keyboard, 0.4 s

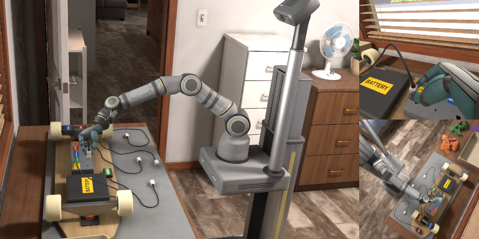R -277 727 1386, 17 72 -67, -97 1 -25, 3, tips 13 27 104, 13 49 105, 5 38 53. Base. Camera 842, 3 38 92, 100 -8 0

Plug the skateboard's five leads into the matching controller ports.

> a2 f9 w1 x3 thumb 1 0 -1
